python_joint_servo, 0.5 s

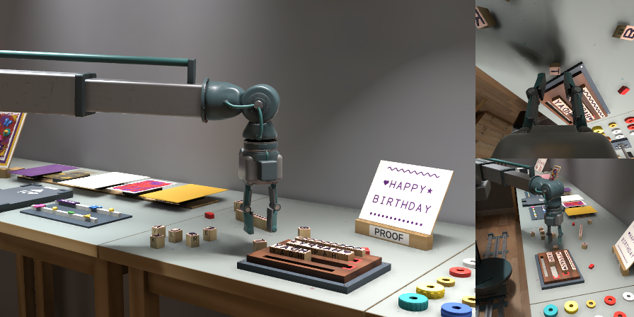R joints 59 87 203 203 0 -87 -115, 494 -743 57, 0 0 -100, 83 -55 0, 33. Torso joints 635. Base. Camera -551 -1499 381, 78 61 -15, 61 -79 0
arm.servo_j([1.031, 1.524, 0.203, 0.203, -0.004, -1.525, -2.015])
arm.gripper.move(0.033)
torso.move(0.635)
base.move(0.000, 0.000, 0.000)

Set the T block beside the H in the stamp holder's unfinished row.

arm.servo_j([1.032, 1.501, 0.204, 0.204, -0.003, -1.501, -2.034])
